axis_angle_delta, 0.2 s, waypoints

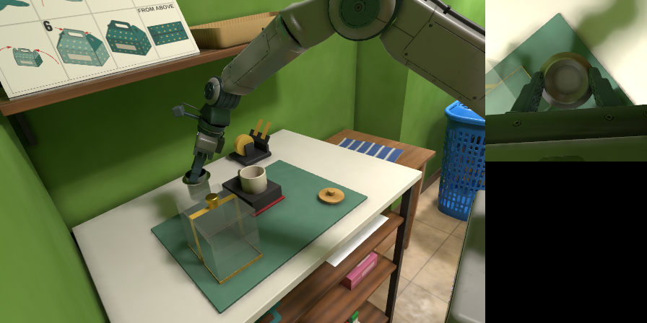R 755 146 166, 36 33 -87, 67 -74 0, 57. Camera 188 565 543, 60 -65 -47, -77 -62 -14

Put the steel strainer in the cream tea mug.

position: -2.5 -4.9 2.8; rotation: 0.00 0.00 -1.00 10.5; gripper: 4.4
